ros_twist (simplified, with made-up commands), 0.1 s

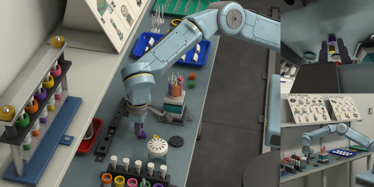R 568 425 38, -1 0 -100, 1 -100 0, 24. Camera 310 1399 1001, 19 -75 -63, -97 -25 0

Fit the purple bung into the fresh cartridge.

twist: {linear: {x: -0.007, y: -0.001, z: -0.017}, angular: {x: 0.01, y: -0.04, z: -0.09}}
gripper: {position: 0.024}
